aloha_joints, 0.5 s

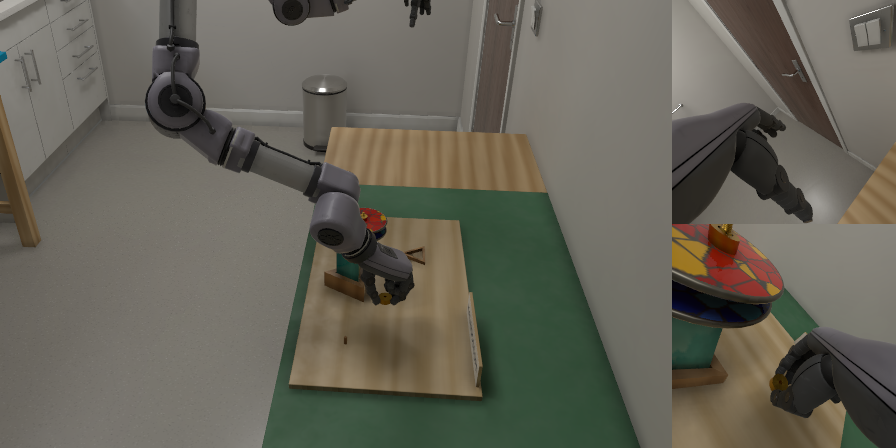R joints -13 35 77 60 -33 -35, 360 -500 73, 1 0 -100, 98 20 0, 17, tips 15 29 124, 22 62 126, 5 59 125, -12 41 58, -27 38 53. L joints 26 8 83 -25 -85 57, 584 423 336, 7 2 -100, -48 -87 -5, 96, tips 15 12 123, 26 -105 124, 5 -106 125, -16 -106 122, -40 -102 103. Torso joints 711. Base. Camera 177 -1472 862, 8 84 -54, 100 -9 0
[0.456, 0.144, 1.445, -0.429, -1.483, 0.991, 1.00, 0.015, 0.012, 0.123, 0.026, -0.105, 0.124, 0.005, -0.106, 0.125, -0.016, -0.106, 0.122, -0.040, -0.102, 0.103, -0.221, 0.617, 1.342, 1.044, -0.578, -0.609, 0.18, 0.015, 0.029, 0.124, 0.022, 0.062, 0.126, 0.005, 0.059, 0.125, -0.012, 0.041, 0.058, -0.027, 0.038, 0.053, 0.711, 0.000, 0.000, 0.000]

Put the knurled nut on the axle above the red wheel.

[0.455, 0.143, 1.445, -0.430, -1.482, 0.991, 1.00, 0.015, 0.012, 0.123, 0.026, -0.105, 0.124, 0.005, -0.106, 0.125, -0.016, -0.106, 0.122, -0.040, -0.102, 0.103, -0.255, 0.871, 1.649, 1.364, -0.906, -0.915, 0.02, 0.017, 0.043, 0.120, 0.021, 0.053, 0.123, 0.005, 0.054, 0.123, -0.012, 0.042, 0.056, -0.027, 0.039, 0.051, 0.711, 0.000, 0.000, 0.000]
